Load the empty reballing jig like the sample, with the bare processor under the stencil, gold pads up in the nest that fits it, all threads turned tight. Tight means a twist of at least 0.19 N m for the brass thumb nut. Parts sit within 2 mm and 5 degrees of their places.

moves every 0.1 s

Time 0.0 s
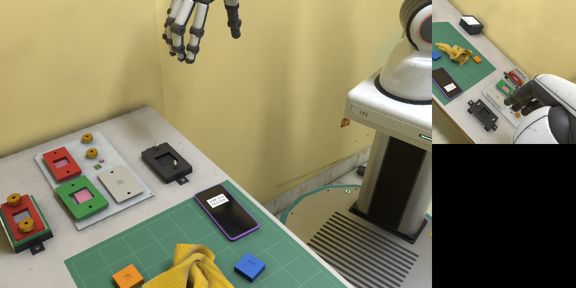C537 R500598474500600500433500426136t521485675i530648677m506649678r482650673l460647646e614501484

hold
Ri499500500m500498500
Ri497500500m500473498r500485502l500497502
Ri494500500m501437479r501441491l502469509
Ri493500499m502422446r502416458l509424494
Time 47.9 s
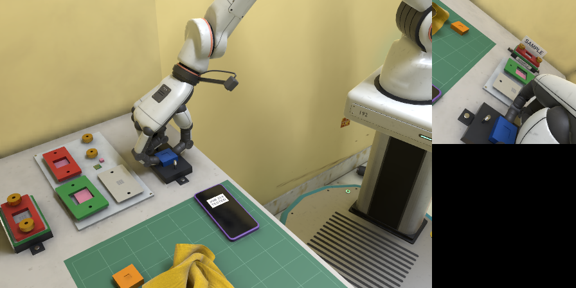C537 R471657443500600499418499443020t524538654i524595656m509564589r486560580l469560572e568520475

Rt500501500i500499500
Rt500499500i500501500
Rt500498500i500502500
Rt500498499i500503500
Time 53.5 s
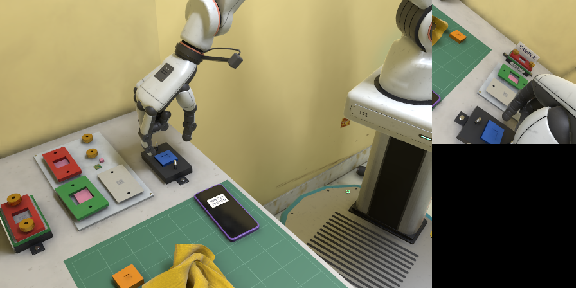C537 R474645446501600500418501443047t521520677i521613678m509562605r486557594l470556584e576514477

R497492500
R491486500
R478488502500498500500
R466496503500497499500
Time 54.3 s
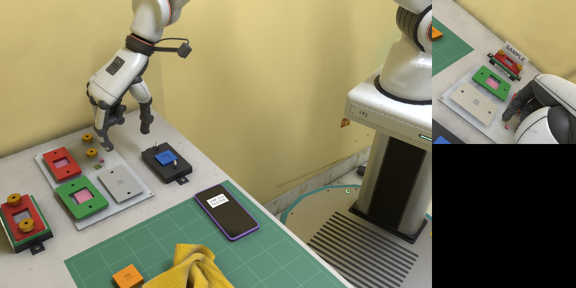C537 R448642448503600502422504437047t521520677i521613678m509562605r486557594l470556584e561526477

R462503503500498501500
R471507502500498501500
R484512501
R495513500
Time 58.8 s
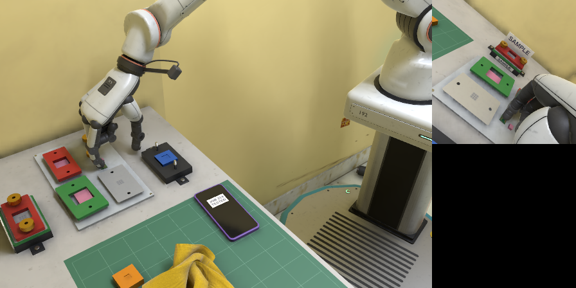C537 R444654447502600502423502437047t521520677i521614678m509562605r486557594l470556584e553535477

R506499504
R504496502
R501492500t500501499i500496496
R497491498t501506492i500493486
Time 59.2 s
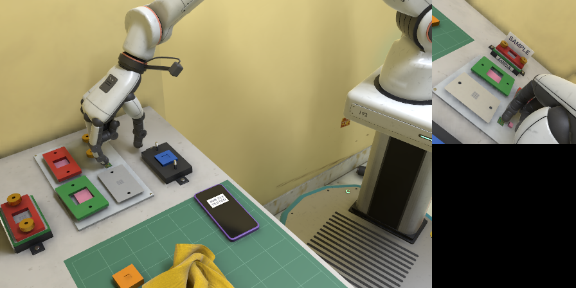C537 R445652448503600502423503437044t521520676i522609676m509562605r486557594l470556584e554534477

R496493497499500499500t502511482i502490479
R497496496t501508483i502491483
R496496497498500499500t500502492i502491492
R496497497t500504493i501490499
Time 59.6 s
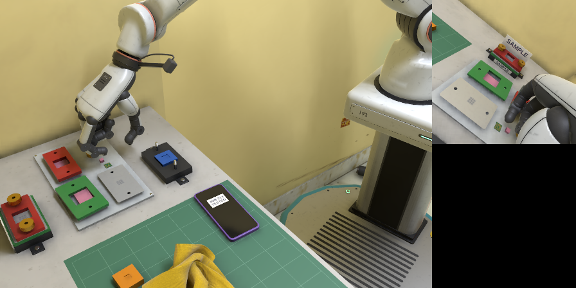C537 R443651446504600500423504437028t523530660i524596656m509562605r486557594l470556584e553535477

R496498498499499499500t501509495i500495500
R497498497499499499500t502511495i501495500
R496499497t501508499i500498500
R496500497498500500500
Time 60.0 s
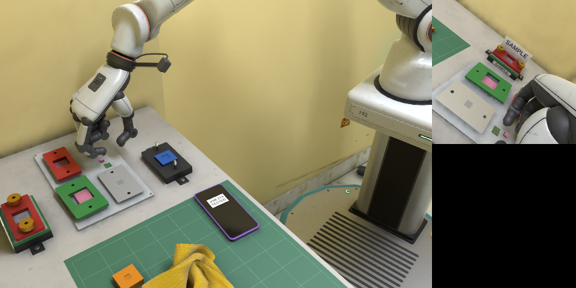C537 R440651445506600499423504436014t524541655i525591657m509562605r486557594l470556584e551538477

R496500497t500501500
R497501497499500499500t500501500
R496502497499500499500t500497499i500499499
R496503497499499499500t501501499i501497499m500500498r500500498l500500499
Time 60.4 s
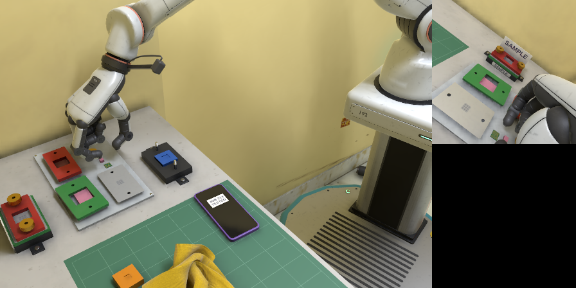C537 R438652443507600497424504435014t524541654i525590656m509562605r486557594l470556584e549541477

R497502498498499500500t500502500i500499500m500500501r500500499l500500501
R499501499m500500501
Rr500500501
hold
R501499500
R501500500
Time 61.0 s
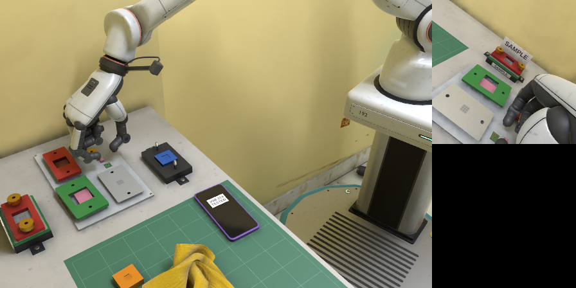C537 R437652443507600496424503435011t524544655i525590657m509562605r486557594l469556585e547543477

R501506498
R501512497
R501514498500499500500
R501512500
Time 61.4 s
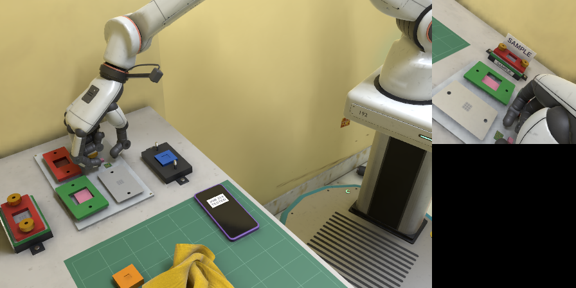C537 R437657442508600496425503434011t524544655i525590657m509562605r486557594l469556585e546546476

R501509500
R502506500
R502502500
R502502500i500501501
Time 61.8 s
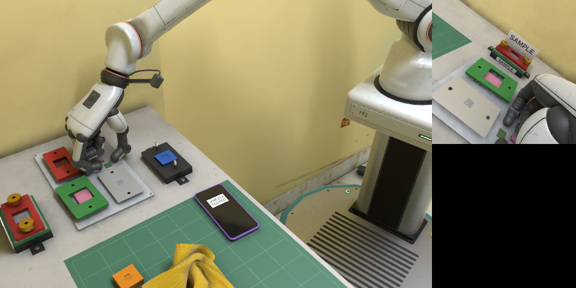C537 R437660442507600496425503434011t524544655i525589656m509562605r486557594l469556585e545547476

hold
Rt500502500i500498501
Rt500505500i500496501
hold
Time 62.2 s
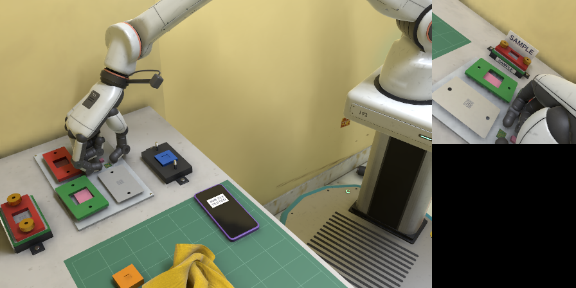C537 R437660442507600496425502434007t524547655i525587656m509562605r486557594l469556585e545547476

Rt500504500i500496501
Rt500503500i500495501
hold
Rt500503500i500495500
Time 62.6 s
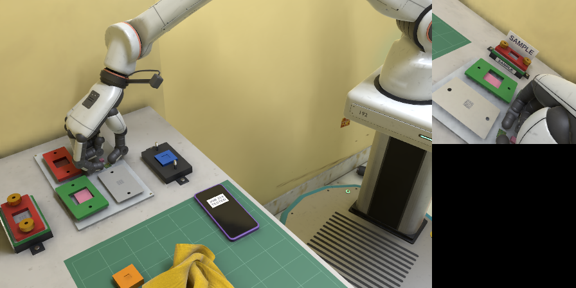C537 R437660442507600496425502434002t524550655i525584657m509562605r486557594l469556585e545547476

Rt500503500i500495500
Rt500503500i500495500
Rt500499499i500499500
Rt500501499i500498499m500500499r500500499l501500499
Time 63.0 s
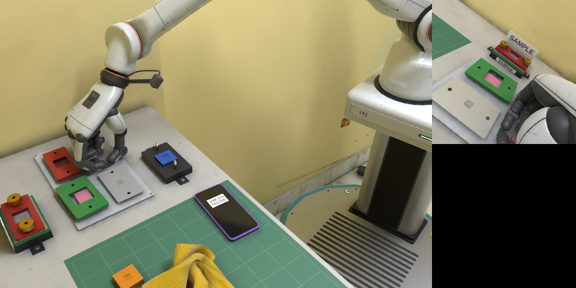C537 R437660442507600496425503434000t524552655i526581656m509562605r486557594l469556585e545547476

Rt501503498i501497498m500499495r500500496l501500496
hold
Rm500500495r500500496l501501496
Rm500500495r500500496l501501496
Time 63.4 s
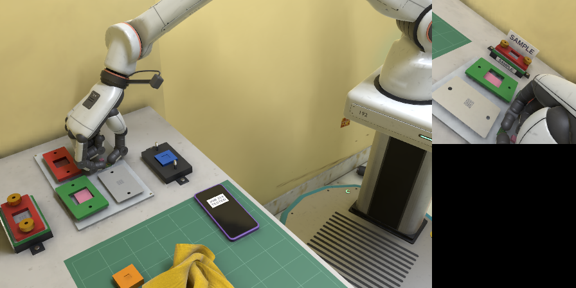C537 R437660442507600496425503434000t525552654i526580656m509561600r486557589l470556581e545547476

Rr500500496
Rm500500496r500501496l500501497
Rm500500496r500501496l500501497
hold
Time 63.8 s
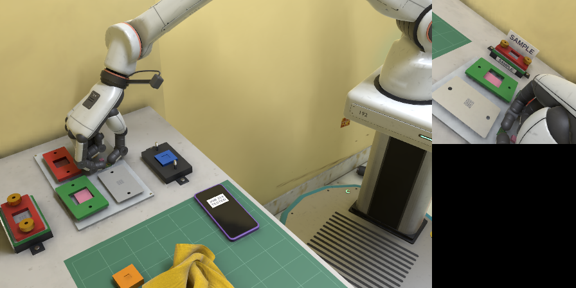C537 R437660442507600496425503434000t525552654i526581656m509561594r486557584l470558576e545547476

R502500500m500501497r499501497l500501497
R502497500
R502494500
R502490500m500501499r500502499
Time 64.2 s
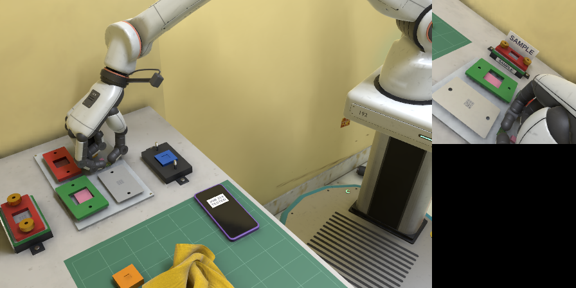C537 R437659442507600496425503434000t525552654i526580656m509562592r486558582l469559574e545547476

R502486500t500503499
R502480500
R503475500
R512474501501500501500
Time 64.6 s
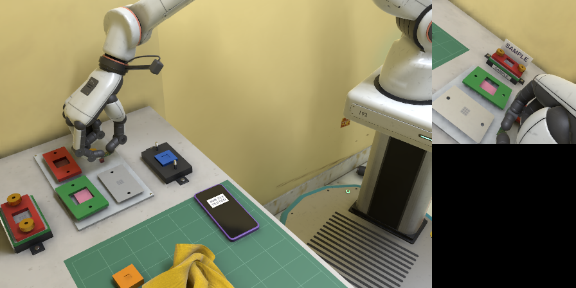C537 R438650442507600496425503434000t525552654i526580656m509563591r486560581l469558574e548543477

R525478501
R539486502501501502500
R548494502502501503500
R552499502502500503500
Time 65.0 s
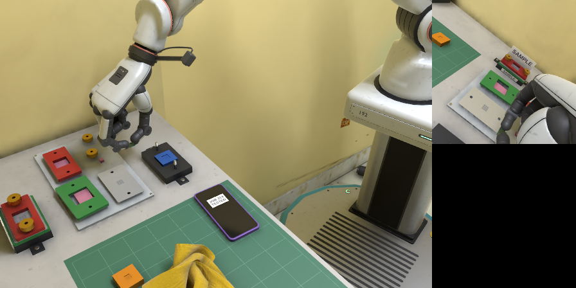C537 R455646443502600498424501435000t525552654i526580656m509563591r486560581l469558574e560527477

R550500502502500502500
R541507503502500501500
R530513502501500501500
R516518501
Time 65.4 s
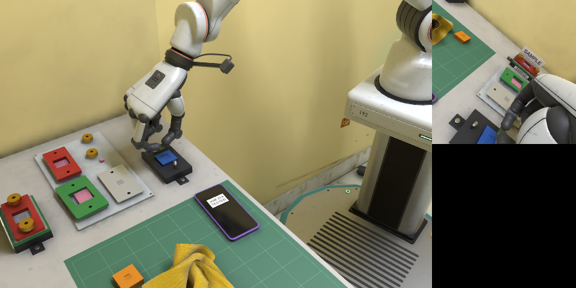C537 R470649443499600500423499436000t525552654i526580656m509563591r486560581l469558574e570518477

R506518500
R501512500
hold
hold
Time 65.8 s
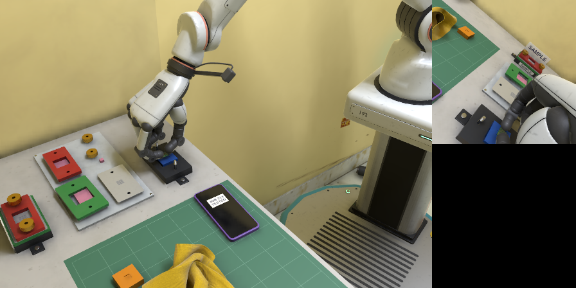C537 R470654443500600500423500436000t525552654i526580656m509563591r486560581l469558574e568520476

hold
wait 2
R501500500
R501502501501499500500
R501503501
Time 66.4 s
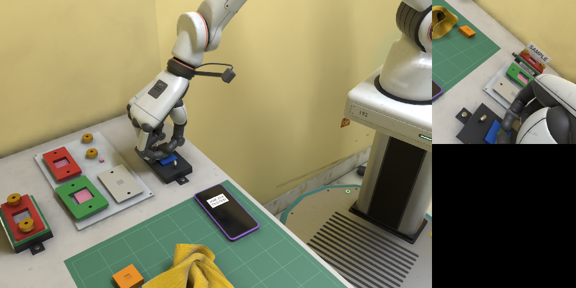C537 R470654443500600501424500435000t525552654i526580656m509563591r486560581l469558574e568520476

R501502500500500500500
R501501500
R501501500t500502499i500498499
Rt500501500i500499500
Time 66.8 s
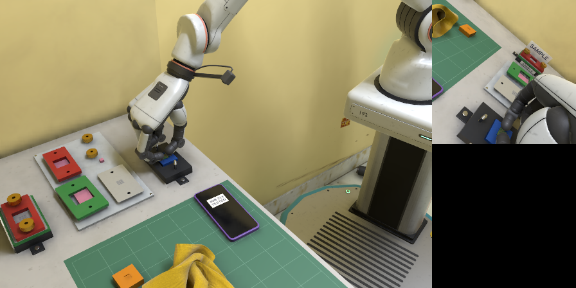C537 R470655443500600500424500435000t525552654i526580656m509563591r486560581l469558574e567521476

Rt500499500i500501500
Rt500498500i500502500
Rt500497500i500503500
Rt500495500i499505500m500499503r500499502l500499502
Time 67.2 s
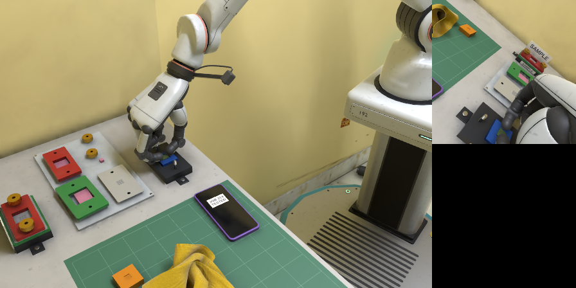C537 R470655443500600500424500435002t525550655i526583656m509563591r486560581l469558574e567521476

Rt500493500i499507500m500499508r500498506l500498505
Rm500499510r500499505l500499505
Ri499504501m499500509r500499503l500499503
Ri499503501m499500506r500500503l501500502
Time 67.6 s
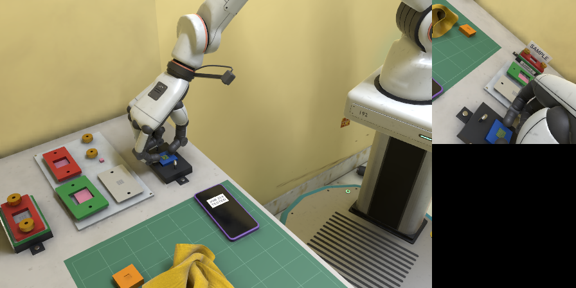C537 R470655443500600500424500435010t525544654i525589656m509562602r486558587l469557579e567521476

Rl501500502
R501497500m500500502r500500503l501500502
R501495500r500500503l500500502
R501494500m500500501r500500503l500500502
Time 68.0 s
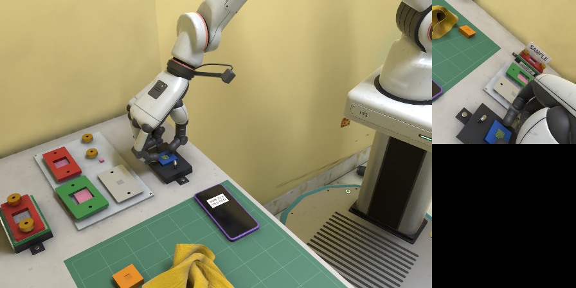C537 R470654443500600500424500435012t524544654i524591657m509562605r486558591l469557582e567520476

R501494500i500499500r500500503l500500502
Rl501500502
Rr500499502
R501499501i500499500l501499501
hold
Rl500499501
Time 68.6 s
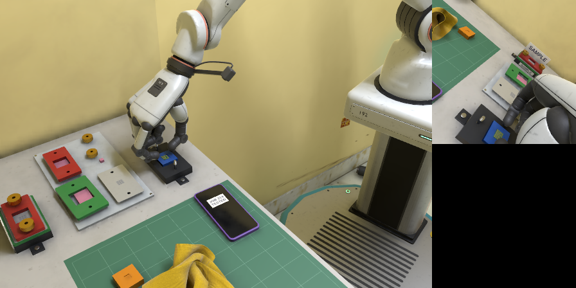C537 R470653443500600500424500435011t524544654i525590657m509562605r486557594l470555585e568520476

R501499500
R502499501t500497500i500502499
R504498503500501500500
R505497505500502499500t499495500i499505500
R505498506500502499500
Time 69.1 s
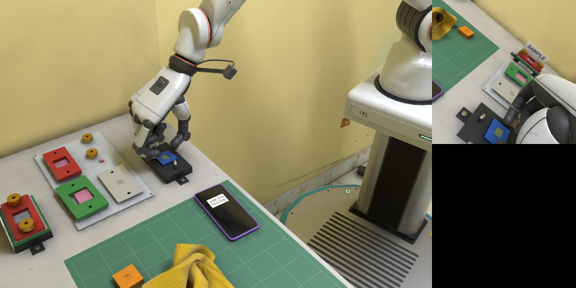C537 R472653445501600500423501437017t524540654i524594656m509562605r486557594l470555585e569519477

R505499506501502499500t499495500i499504500
R505498505501503500500t500496500i500503500
R505497504t500496500i500503500
R506497505501502499500t500496500i500504500
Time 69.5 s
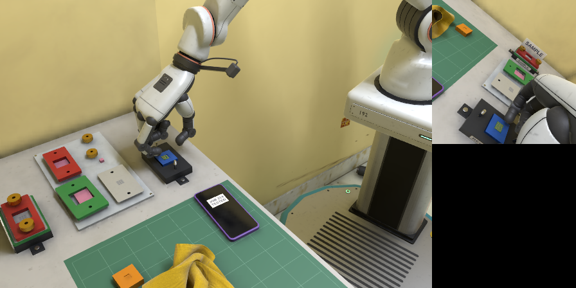C537 R474652447501600501421502439024t524535654i524598657m509562605r486557594l470555585e571518477

R506497505501502499500
R506496504500502499500t499495504i499504503
R506495503500502499500t499497503
R506495503501502500500t498496507i498505507
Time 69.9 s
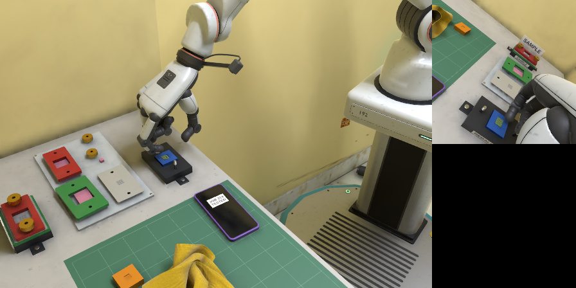C537 R476651449503600501419503442031t523530658i523603659m509562605r486557594l470555585e573516478

R506495504501502500500t499498504i499503504
R505494505t498496509i499503508
R504494505t498498506i499503507
R505494505t499496509i500504509
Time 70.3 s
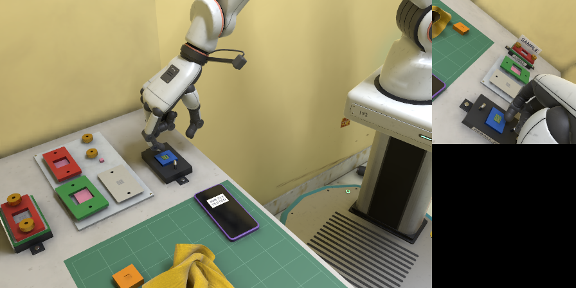C537 R478649451503600502418503443038t520526667i521608669m509562605r486557594l470555585e576514478

R505496505t500498504i500503505
R505497505t502497506i501501506
R504499504t500498505i500503505
R502501502t500497505
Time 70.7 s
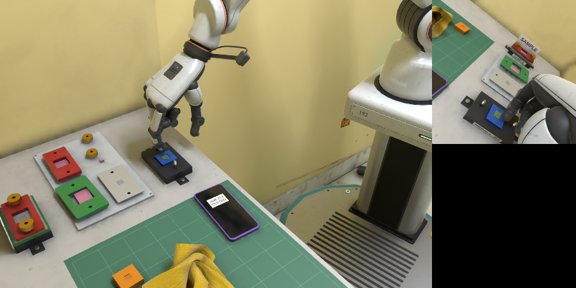C537 R479648452503600502418503443044t521522675i522612677m509562605r486557594l470555585e578513479

R501503501t500497503
R501503501t502497502
R502502500t503498501
R503501498t500499500
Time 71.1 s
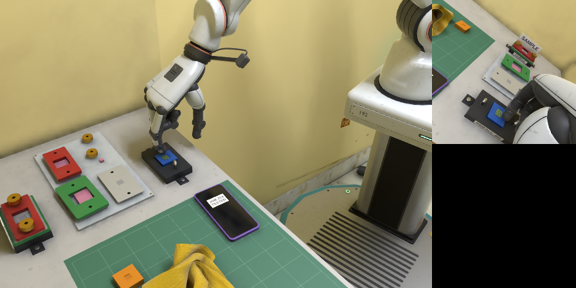C537 R479649452503600502418503443048t523519677i521613678m509562605r486557594l470555585e577513479

R503500497t499501500
R503500497
R502498498
R501495500i500501501
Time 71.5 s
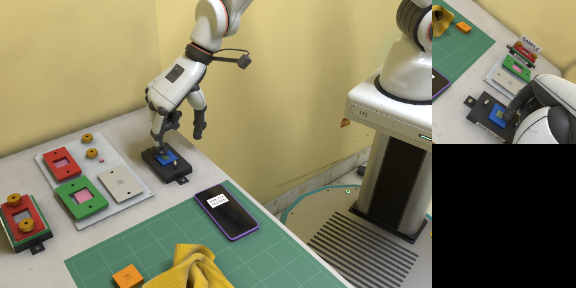C537 R480649451503600502418503443047t522520677i521613678m509562605r486557594l470555585e577513479

R499494498
R497495493
R497498489i500499500
R498501489
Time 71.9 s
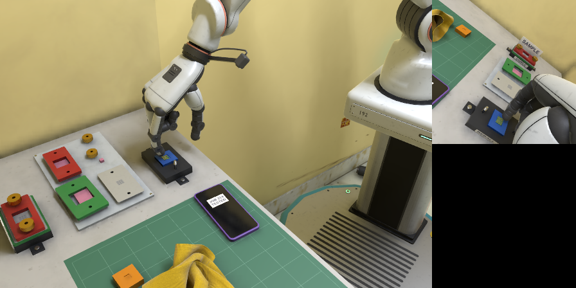C537 R479648448503600502418504443047t522520677i521614678m509562605r486557594l470555585e577513478

R499502493
R499503497
R501503500
R503502502
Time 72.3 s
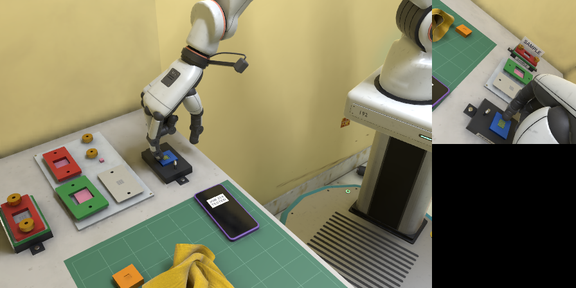C537 R478649447503600502418503443047t522520677i521614678m509562605r486557594l470555585e576514477

R505500502
R505500503
R504500503
R504500503
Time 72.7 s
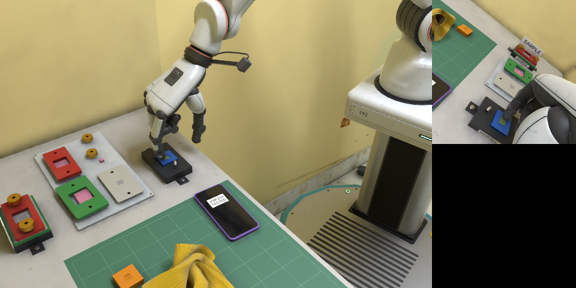C537 R480649448502600502418503443047t522520677i521614678m509562605r486557594l470555585e577513477

R504498502
R503495501i501499499
R497493499
R491494496499500501500i500501500
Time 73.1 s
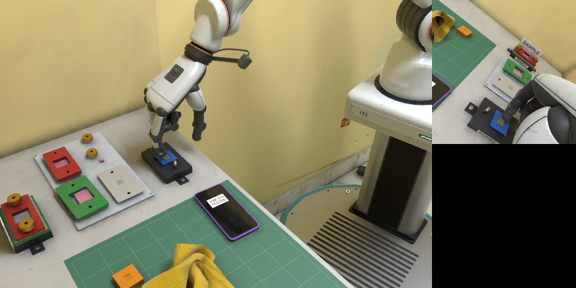C537 R479647448502600502418503443047t522520677i522613677m509562605r486557594l470555585e578513477

R488496494499500502500
R488496494499500502500
R491496496i500499500
R496498498499500501500
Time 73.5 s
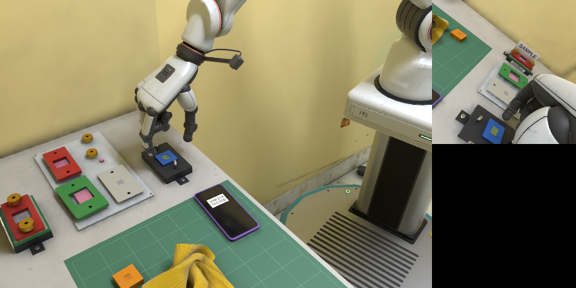C537 R474646446501600501418501443047t522520677i521614678m509562605r486557594l470555585e576514477

hold
hold
hold
R506501502501500499500
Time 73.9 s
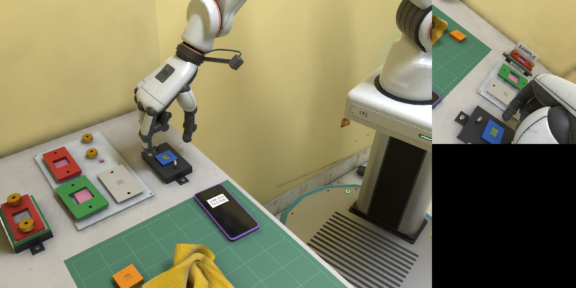C537 R474646446500600500418500443047t522520677i521613678m509562605r486557594l470555585e576514477

R510502503
R511502503501500498500
R510502503501500498500
R506503501
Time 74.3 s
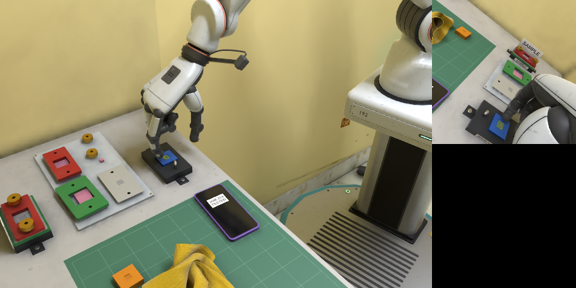C537 R479648447503600502418503443047t522520677i522613678m509562605r486557594l470555585e577513477

R503503500
R501503500
R501503501
R502502502
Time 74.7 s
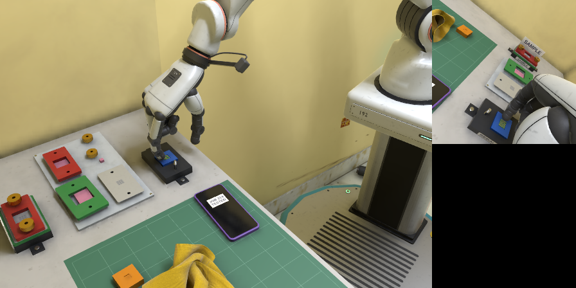C537 R479649447503600502418503443047t522520677i522613678m509562605r486557594l470555585e576514477

R504500502
R505500503
R505499503
R504496502
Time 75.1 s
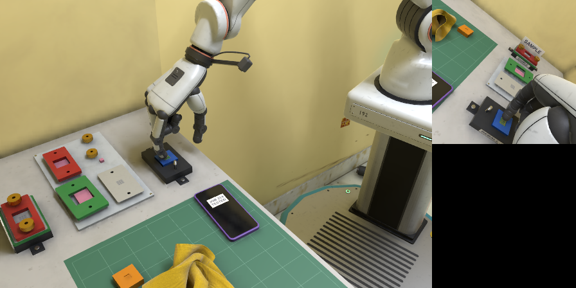C537 R480649448503600502418503443047t522520677i522613678m509562605r486557594l470555585e577513477

R501493501
R494493498500500501500
R489495495499500502500
R488497494
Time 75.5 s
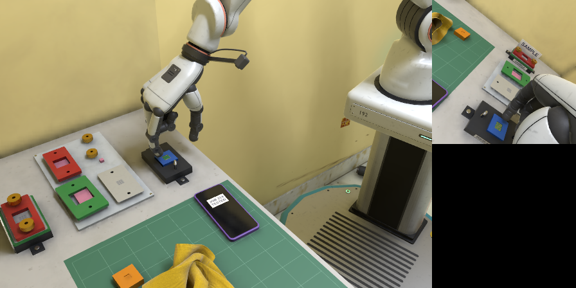C537 R477647447501600501418502443047t522520677i522613678m509562605r486557594l470555585e577513477

R489497494499500502500
R493497496
hold
hold
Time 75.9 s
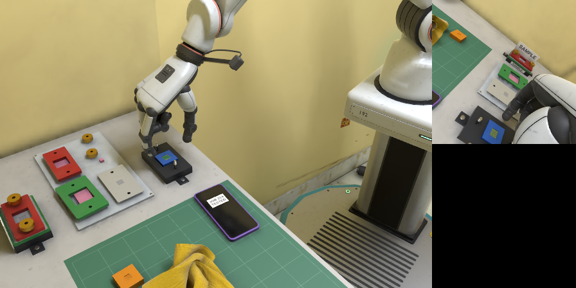C537 R474646445500600500418500443047t522520677i522613678m509562605r486557594l470555585e576514477

hold
R499491499t500498500i500502500
R494484495
R482487486500499500500
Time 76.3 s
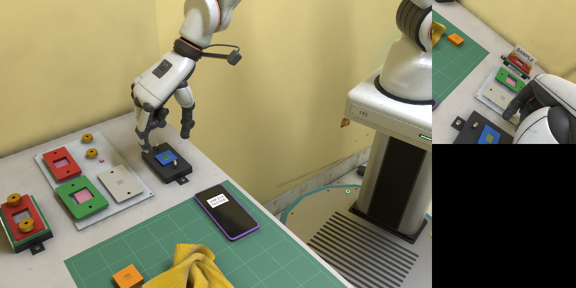C537 R472642444500600500418500443049t521518677i521615678m509562605r486557594l470555585e577514476

R470495477
R463500472500498500500
R461499470
R461499470499499501500
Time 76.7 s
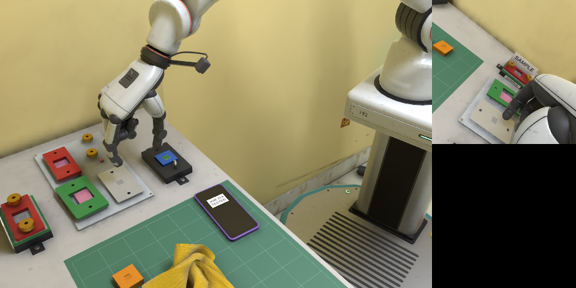C537 R456642432501600501419501441049t521518677i521615678m509562605r486557594l470555585e567522472

R461498470499498501500
R461498470
R461498470499499502500
R464499472499499502500
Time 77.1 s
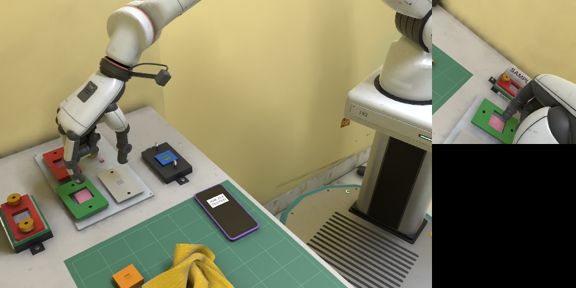C537 R439642420501600501421502439049t521518677i521615678m509562605r486557594l470555585e555535466

R468500475499499502500
R477504481499499502500
R487507490
R495505496
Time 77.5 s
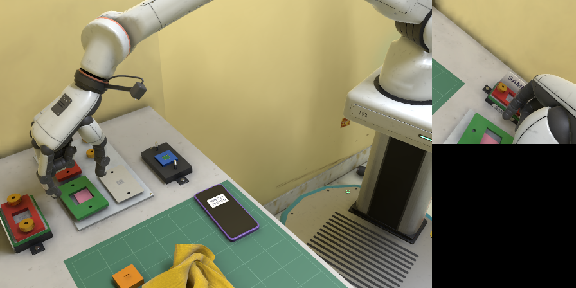C537 R430644413501600501421501438049t521518677i521615678m509562605r486557594l470555585e548547462

hold
hold
hold
R502507501
